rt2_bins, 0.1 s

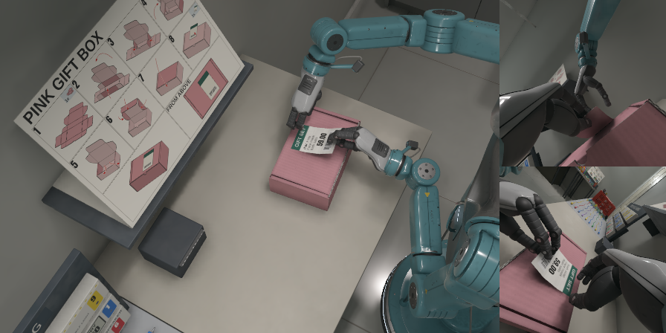R 570 -34 120, 7 1 -100, 7 100 1, 30, tips 15 24 125, 21 69 126, 4 70 125. L 480 -18 110, 88 8 -46, -46 -5 -89, 0, tips 15 -42 123, 19 -51 125, 5 -52 125. Base. Camera 218 701 1377, 28 -39 -88, -87 -49 -7

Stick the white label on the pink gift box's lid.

0 128 129 128 128 128 128 174 128 128 128 128 128 128 128 128 128 128 128 127 128 128 128 255 128 128 128 128 128 128 128 128 128 128 128 128
